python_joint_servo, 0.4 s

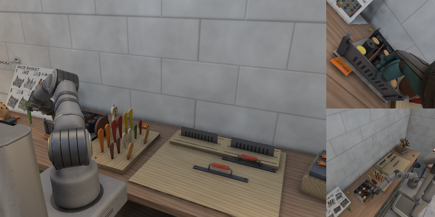R joints -41 58 28 68 -77 55 98, 455 450 87, 8 0 -100, 100 3 8, 12, tips 13 27 105, 18 52 105, 4 52 105. Torso joints 582. Base. Camera -415 -487 657, 85 38 -38, 41 -91 1
arm.servo_j([-0.712, 1.018, 0.495, 1.187, -1.349, 0.959, 1.703])
arm.gripper.move(0.012)
arm.move_thumb(0.013, 0.027, 0.105)
arm.move_index(0.018, 0.052, 0.105)
arm.move_middle(0.004, 0.052, 0.105)
torso.move(0.582)
base.move(0.000, 0.000, 0.000)

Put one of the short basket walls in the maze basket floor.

arm.servo_j([-0.579, 0.816, 0.528, 1.345, -1.270, 0.952, 1.599])
arm.gripper.move(0.017)
arm.move_thumb(0.013, 0.025, 0.105)
arm.move_index(0.018, 0.055, 0.105)
arm.move_middle(0.004, 0.054, 0.105)
